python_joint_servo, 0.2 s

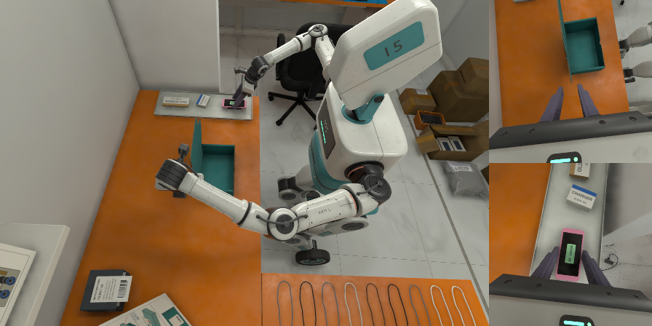R joints 99 85 -113 115 -110 57 37, 463 -420 786, 41 -1 -91, -1 -100 0, 59. L joints 94 25 -67 47 -86 103 -64, 609 191 978, 0 -33 -94, -100 0 0, 36. Torso joints 267. Base. Camera 461 603 1793, -4 -54 -84, -100 -1 5
right.servo_j([1.734, 1.486, -1.975, 2.009, -1.922, 0.995, 0.647])
right.gripper.move(0.059)
left.servo_j([1.643, 0.438, -1.163, 0.825, -1.504, 1.801, -1.119])
left.gripper.move(0.036)
torso.move(0.267)
base.move(0.000, 0.000, 0.000)

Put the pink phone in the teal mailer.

right.servo_j([1.876, 1.465, -2.064, 2.033, -1.866, 1.028, 0.595])
right.gripper.move(0.055)
left.servo_j([1.641, 0.437, -1.162, 0.823, -1.506, 1.801, -1.120])
